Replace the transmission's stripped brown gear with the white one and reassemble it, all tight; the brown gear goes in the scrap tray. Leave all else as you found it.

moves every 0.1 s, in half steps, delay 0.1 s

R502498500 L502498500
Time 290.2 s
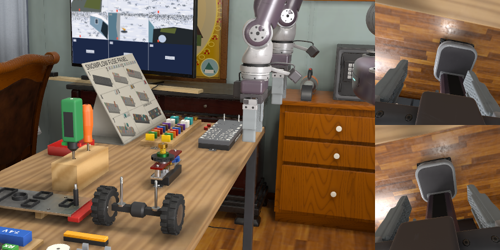C513 R566566619501600500527500596094e597447624 L538575548500600500527500596094e570454545

B503501499
B511503496
B522506492
B533509489
B543512486
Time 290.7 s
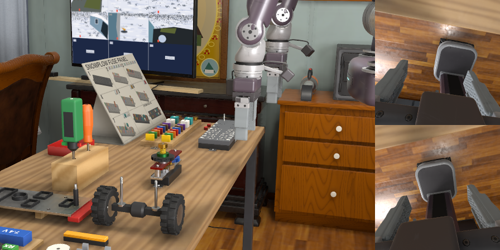C513 R561566620500600500528500596094e593447625 L532574550499600500529500596094e564454546

B550513483
B555514481
B558515481
B560516480
B558515480
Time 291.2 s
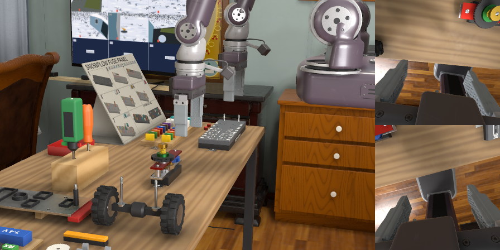C513 R532566627501600500535500594094e566447629 L498575559500600500535500594094e533454552

B555515481
B550514483
B544512485
B535509488
B524506492
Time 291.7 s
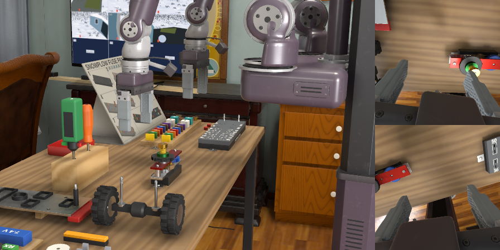C513 R504566636501600500541499591094e537446636 L466575570500600500542500591094e497454562

B513503496
hold
hold
hold
hold
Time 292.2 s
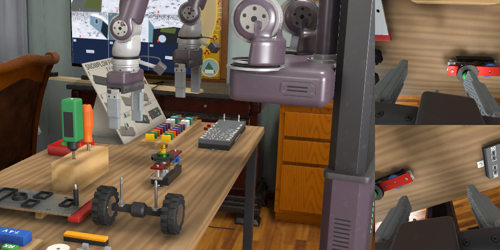C513 R503566637501600500542500591094e534446637 L464574572500600500542500591094e494454563

hold
hold
hold
hold
hold
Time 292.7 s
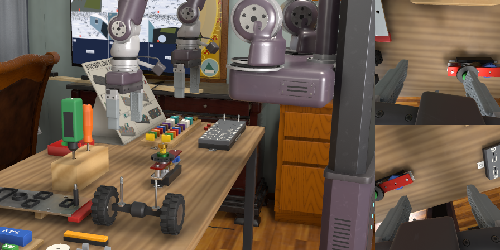C513 R502566637501600500542500591094e533447637 L463575572500600500542500591094e493454563

hold
L502470500
R499500496500504500495 L502438500
R494504474500524500500 L504414501
R485510451500546500490 L505400497
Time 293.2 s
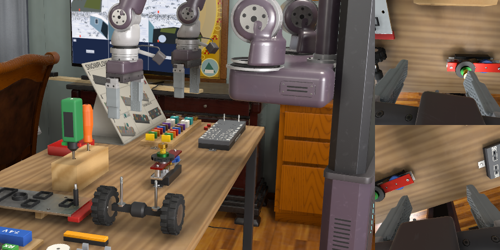C513 R501566636501600500546499589089e533447637 L463566572500600500542500591094e498450562

R476514435500562502500 L505396489
R474516426500570502493 L507404477
R473516424500572500500 L515436446
R473516424498572501493 L523470413
R473516424498572501500 L528488398
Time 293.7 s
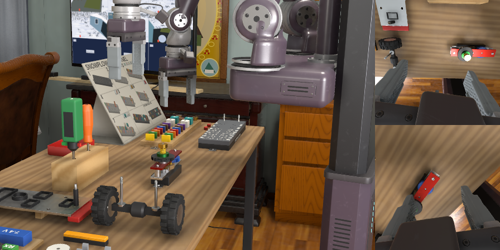C513 R494571618501600501589499546068e528452626 L465543563499600501542500591094e514438556

R473516424498572501494 L531496396e518490469
R473516424498572501500e491514475 L531498396e509490469
R474518426500572502493e488536456 L529500396
R475518424500572500500e486538454 L529500396
R472516426498570501495e488536456 L529498396
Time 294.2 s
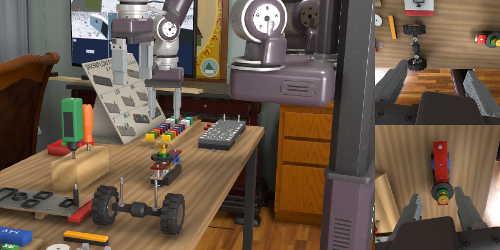C513 R486576597501600501598499478055e523461614 L472543534499600502542499591094e519435546

R476514435498564501500e490534463 L528498398
R480512444498554501500e492528471 L530498400
R489506469500530502500e496518481 L524496413
R498500491500510502500e499504496 L519498435
Re500500500 L513498464
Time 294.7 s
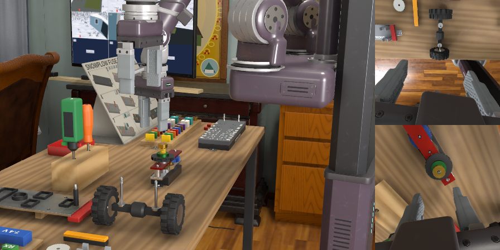C513 R480579583500600501578500438050e520469605 L477543508499600501542499591094e519436537

hold
hold
hold
hold
hold
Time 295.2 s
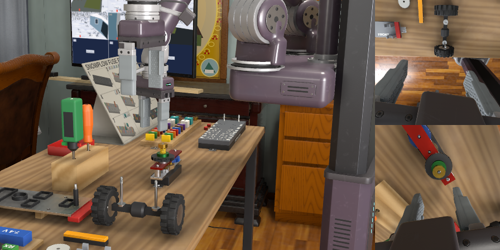C513 R481579583500600500578500437050e520469605 L478543505500600500542500591094e519437535

L504498501
R504496501
hold
hold
hold
R516514512500498500495
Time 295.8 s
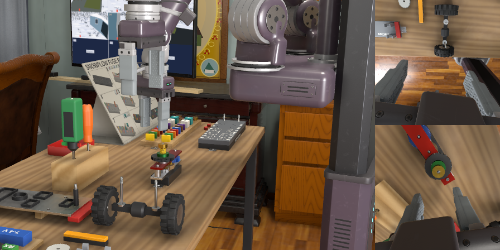C513 R481579583500600500578500437050e520468605 L478543505500600500542500591094e519437535

R528532521500496500492
R526538520
R521538515
R512538509
R505532503
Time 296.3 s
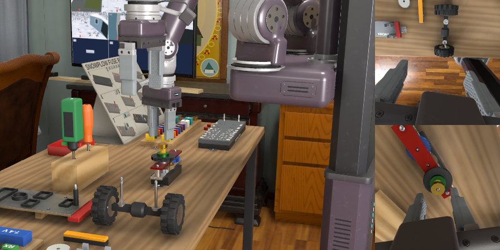C513 R486588587500600500579500439042e519473605 L478543505500600500542500591094e519437535

R501518502
hold
hold
hold
R504502501 L504496501
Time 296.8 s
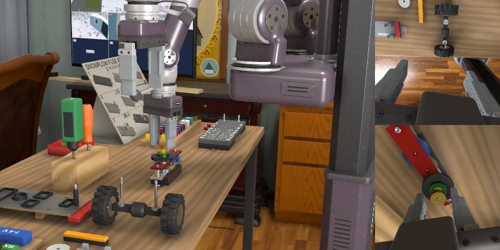C513 R486592587500600500579500439042e518475604 L478543505500600500542500591094e519437535

R504504501
hold
hold
hold
R504498501500498500460
R504498501500498500460
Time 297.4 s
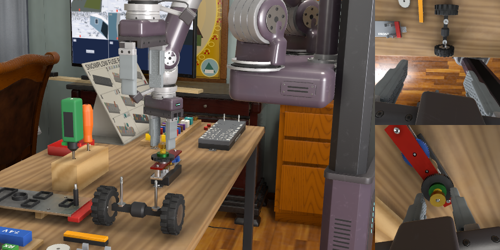C513 R486592587500600500579500439042e518475604 L478542504500600500542500591094e519437535

R501500502500500500460
hold
R502500500500476500500
R502500500500434500500
R502500500500406500500
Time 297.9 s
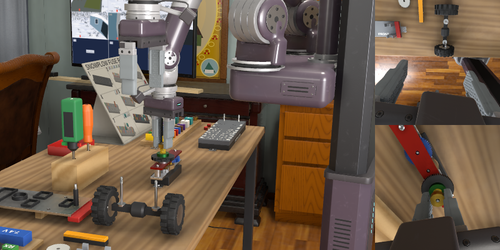C513 R486592587500600500587500451022e518475604 L479542505500600500542500591094e519437535

R502498500500396500500
R502498500500396500500
R502498500500396500500
R502498500500396500500
R502498500500396500500
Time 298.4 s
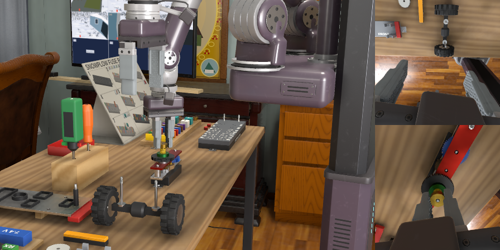C513 R487592587500600500584500555022e518475604 L478542505500600500542500591094e519437535

R502498500500396500500
R502498500500396500500
R502498500500396500500
R502498500502396500500
R502498500502398500500
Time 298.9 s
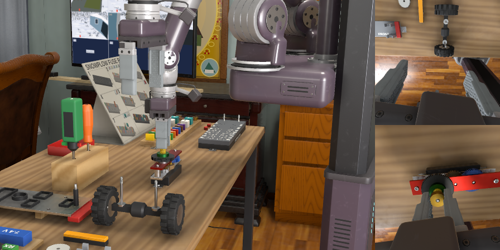C513 R487592587501600500509500600022e518475604 L478542505500600500542500591094e519437535

R502498500500398500500
R502498500500396502500
R502498500500396502500
R502498500500396500500
R502498500500396500500
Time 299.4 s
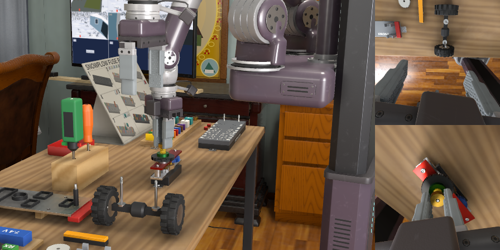C513 R487592587500600500421500562022e518475604 L478542505500600500542500591094e519437535

R502498500500396502500
R502498500500396502500
R502498500500396502500
R502498500500398502500
R502498500500398502500
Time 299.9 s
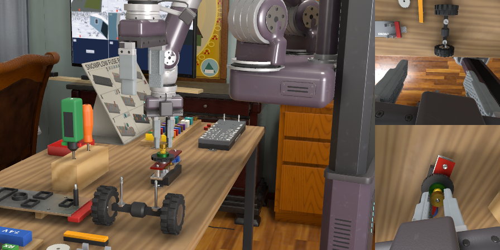C513 R486592587501600500409501458022e518475605 L478542505500600500542500591094e519437535

R502498500500396502500e495496495 Le498502500
R502498500500396502500
R502498500500396502500
R502498500500396502500
R502498500500396502500
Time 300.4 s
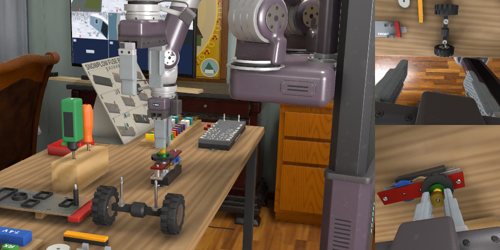C513 R486592587500600500477500403022e517475604 L478543505500600500542500591094e519437535

R502498500500420502513
R502498500500462500500
hold
hold
hold
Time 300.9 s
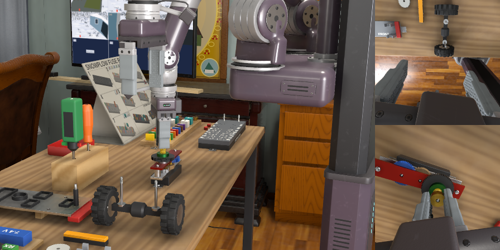C513 R486592587501600500524500403022e518475604 L478542505500600500542500591094e519437535

hold
R502498500500524502500
R501498502500566502500
R503498503500592500500
R504500501498600500500
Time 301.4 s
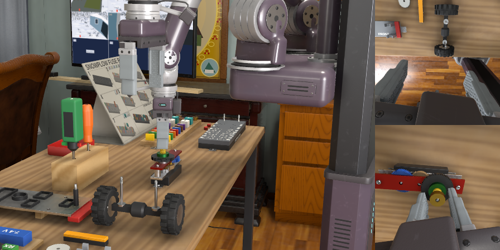C513 R486592587500600500490500400035e518475604 L479542504500600500542500591094e519437535

R502500500498602500500
R501498502500602500500
R501498502500602500500
R502498500500602500500
R502498500500600498500
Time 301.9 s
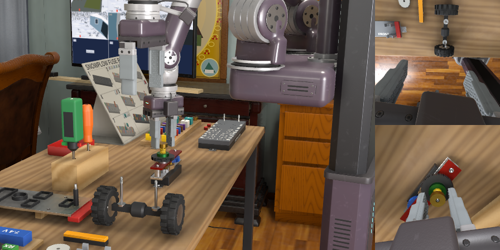C513 R486592587500600500412500453035e518475604 L478542504500600500542500591094e519437535

R502500500500602500500
R501500502500602500500
R501498502498602500500
R502498500500602500500
R504498501500600500500
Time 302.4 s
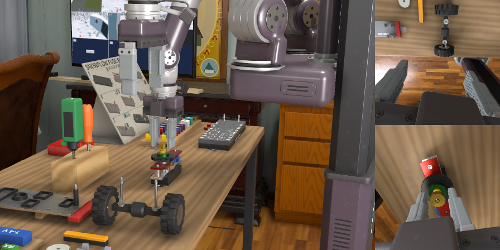C513 R486592587500600500412500547035e518475604 L478542504500600500542500591094e519437535

R502498500500602500500
R502498500500602500500
R502498500498600500500
R501500502498602500500
R501500502500602500500
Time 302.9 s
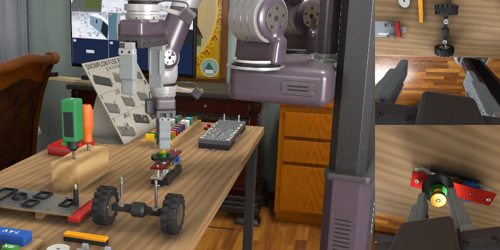C513 R486592587500600500490500599035e518475604 L478542504500600500542500591094e519437535

R502498500500600500500
R502498500500602500500
R502498500500602500500
R504498501500602500500
R503498503500602500500
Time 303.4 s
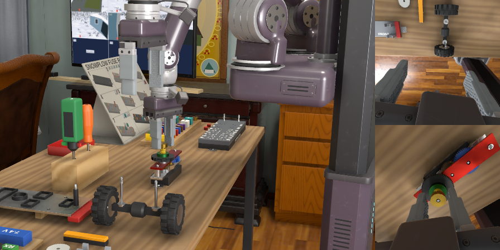C513 R486592587501600500577499564035e518475604 L478542504500600500542500591094e519437535

R501498502500602502500
R502498500500602502500
R502498500500602500500
R502498500498602500500
R502498500500578500500
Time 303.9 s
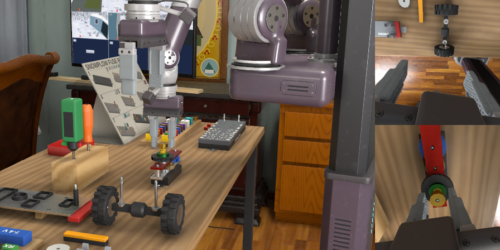C513 R486592587500600500596500471035e518475604 L479542504500600500542500591094e519437535

R501498502500536500500
hold
hold
R502500500
R502500500500500500465
hold
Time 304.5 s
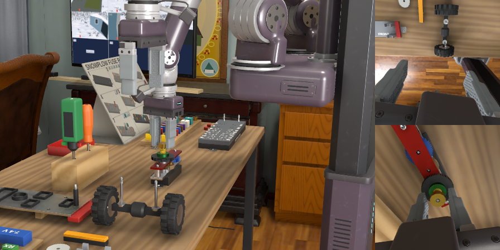C513 R486592587501600500585500447035e518475604 L479542505500600500542500591094e519437535

hold
hold
R502498500500476502500
R502498500500434502500
R502498500500406500500
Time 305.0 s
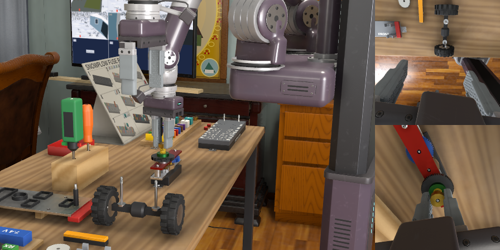C513 R486592587500600500589500454022e518475604 L478542505500600500542500591094e519437535

R502498500500400500500
R502498500500400500500
R501498502500398500500
R501498502500398502500
R501498502500398502500
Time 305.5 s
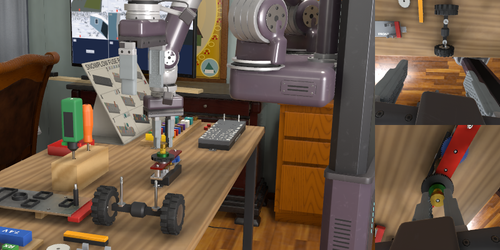C513 R487592587501600500585499553022e518475605 L479542504500600500542500591094e519437535

R502498500500398502500
R502498500500400502500
R502498500500400502500
R502498500500398502500
R502498500500398500500
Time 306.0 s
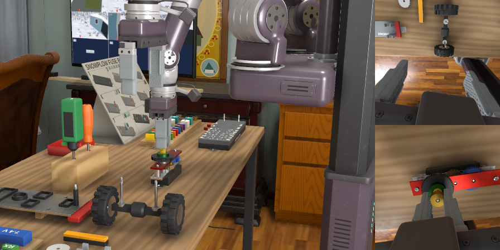C513 R487592587501600500513500599022e518475604 L478542505500600500542500591094e519437535

R502498500500400500500
R502498500500398502500e495496497 Le498502500
R502498500500398502500
R502498500500398500500
R502498500500400500500
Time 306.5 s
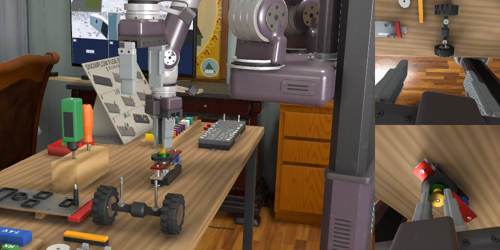C513 R487592587500600500425500566022e518475604 L478542505500600500542500591094e519437535

R502496500500398502500
R502496500500398502500
R502496500500400502500
R502496500500400502500
R502496500500398502500
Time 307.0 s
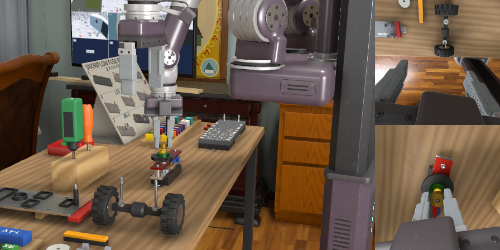C513 R486592587501600500403501475022e518475604 L478542505500600500542500591094e519437535

R502496500500398502500
R502496500500398502500
R502496500500398502500
R502496500500398502500
R502496500500400502500
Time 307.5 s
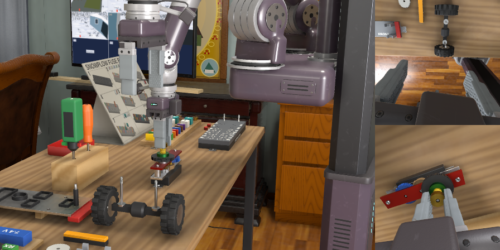C513 R486592587501600500477500403022e518475604 L478542505500600500542500591094e519437536

R502496500500422502513
R502496500500464502500
hold
R504500501500500500500
R502500500500524500500
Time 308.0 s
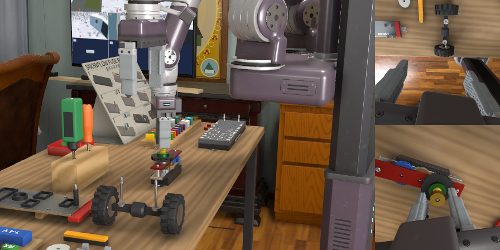C513 R486592587500600500522500402035e518475604 L479542504500600500542500591094e519437535

R501498502500566500500
R501498502500592500500
R502498500500600500500
R502498500500602500500
R503498503500602500500
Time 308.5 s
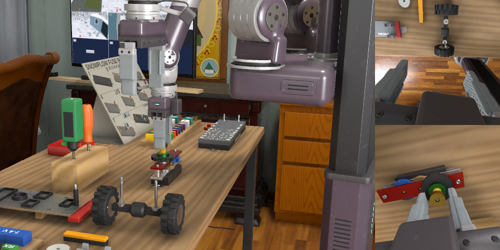C513 R486592587500600500461500408035e518475604 L478542505500600500542500591094e519437535

R503500503500602500500
R502500500500602500500
R502498500500602500500
R502498500500602500500
R501498502500602502500
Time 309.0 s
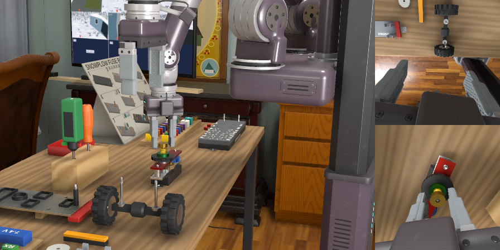C513 R486592587500600501402500482035e518475604 L478542505500600500542500591094e519437535

R501498502500602500500
R502498500498600500500
R502500500500600500500
R502498500500602500500
R502498500500602500500
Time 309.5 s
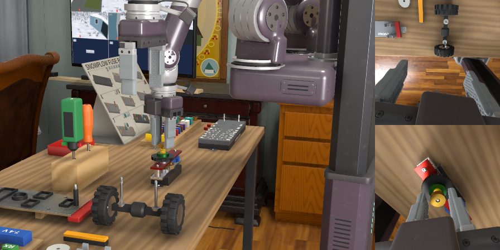C513 R486592587500600501437500578035e518475604 L478542505500600500542500591094e519437535

R503498503500602500500
R501498502498602500500
R502498500498602501500
R502498500500600500500
R502498500500600500500
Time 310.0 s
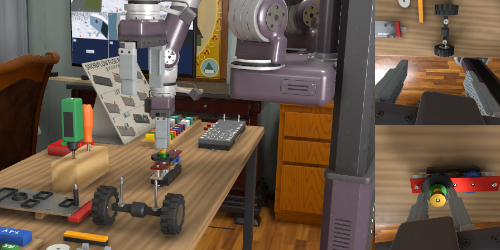C513 R486592587500600500521500598035e518475604 L478542505500600500542500591094e519437535

R502500500500602500500
R502500500500602500500
R501498502500602500500
R501498502500602500500
R502498500500602502500
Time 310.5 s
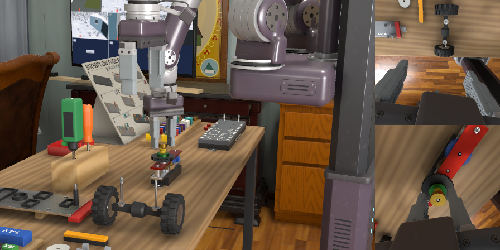C513 R486592587501600500593499537035e518475604 L478542504500600500542500591094e519437535

R504498501500600502500
R504498501498602500500
R501500502498578500500
R501500502500536500500
hold
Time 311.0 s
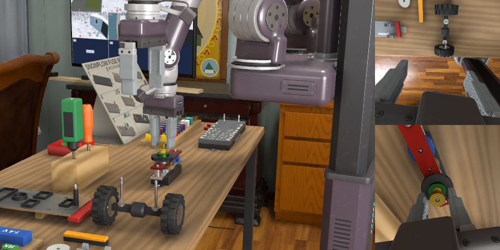C513 R486592587500600500585500447035e518475605 L479542504500600500542500591094e519437535

R502498500
hold
R502498500500500500465
hold
hold
hold
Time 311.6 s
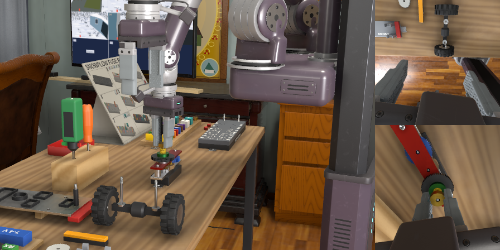C513 R486592587500600500584500446022e518475605 L478542505500600500542500591094e519437535

R501498502500476500500
R501498502500434500500
R501498502500406500500
R501498502500400500500
R501498502500398500500
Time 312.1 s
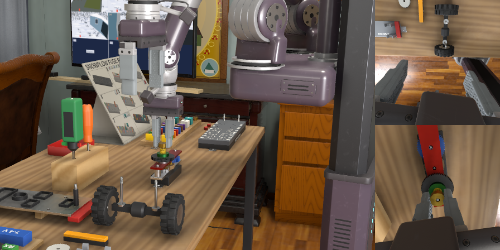C513 R486592587500600500599500486022e518475605 L479542504500600500542500591094e519437535

R501498502500398500500
R501498502500398502500
R501498502500398502500
R501498502500398500500
R501498502500398500500
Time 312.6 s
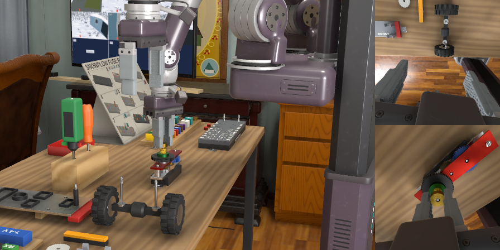C513 R487592587501600500559500581022e518475605 L479542504500600500542500591094e519437536

R501498502500398502500
R502498500500398502500
R500498500500398500500
R500498500500398500500
R500498500500398502500
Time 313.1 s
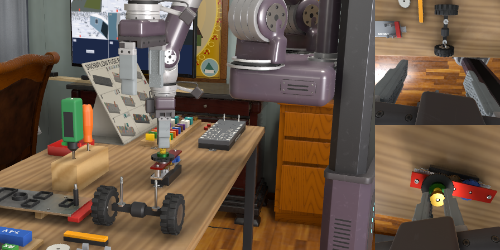C513 R487592587501600500475500597022e519475605 L478542505500600500542500591094e519437536

R500498500500400502500
R500498500500400502500
R500498500500398502500
R502498500500398502500
R502498500500398502500
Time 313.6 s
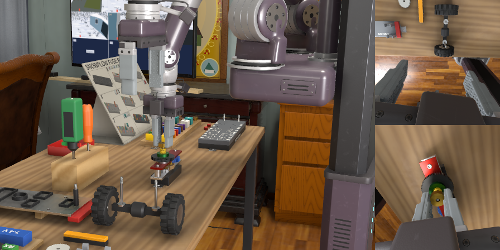C513 R487592587501600500406501533022e519475605 L478542505500600500542500591094e519437535

R502498500500398502500
R502498500500398502500
R502498500500398502500
R502498500500398502500
R502498500500398502500
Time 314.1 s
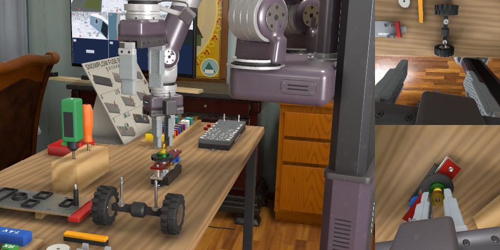C513 R486592587501600500420501440022e519475605 L478542505500600500542500591094e519437535

R502498500500398502500
R502498500500398502500
R502498500500400500500
R504498501500422500513
R504498501500464500500
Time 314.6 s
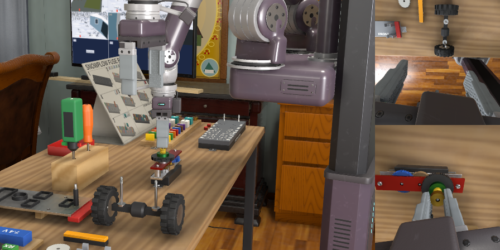C513 R486592587500600500506500400022e519475605 L478542505500600500542500591094e519437535

hold
hold
R502498500500524500500
R501498502500564500500
R501498502500592502500
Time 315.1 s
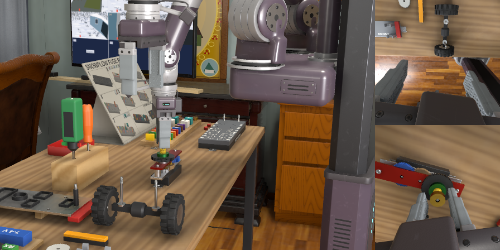C513 R487591587500600500514500401035e519475605 L479542504500600500542500591094e519437535

R502498500500602502500
R502498500498602500500
R502498500498602500500
R501500502500602500500
R501500502500600500500
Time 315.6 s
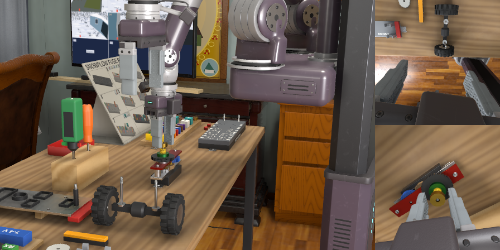C513 R486591587500600500428500430035e519475605 L479542504500600500542500591094e519437535

R502498500500600500500
R502498500500602500500
R502498500500602500500
R501498502498602500500
R501498502498602500500
